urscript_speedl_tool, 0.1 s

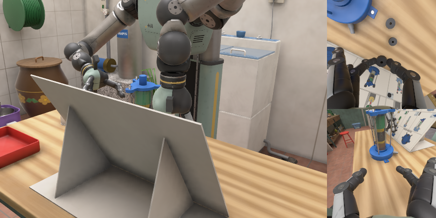R -179 344 1019, 57 35 -74, -79 0 -61, 70, tips 0 -45 145, 23 101 130, 0 43 147, -23 102 129. L 26 350 694, 0 100 1, 99 0 -16, 20, tips 0 20 144, 23 -89 140, 0 -18 146, -23 -78 145. Camera 438, 1 35 94, 100 -2 0

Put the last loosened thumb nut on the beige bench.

speedl(in_tool([0.000, 0.000, 0.000, 0.00, 0.00, 0.00]), a=5) # right
rq_move(113) # right
set_thumb([0.000, 0.000, 0.000]) # right
set_index([0.000, 0.000, 0.000]) # right
set_middle([0.000, 0.000, 0.000]) # right
set_ring([0.000, 0.000, 0.000]) # right
speedl(in_tool([-0.050, 0.080, 0.094, 0.01, -0.01, 0.73]), a=5) # left
rq_move(244) # left
set_thumb([0.000, 0.000, 0.000]) # left
set_index([0.000, 0.000, 0.000]) # left
set_middle([0.000, 0.000, 0.000]) # left
set_ring([0.000, 0.000, 0.000]) # left
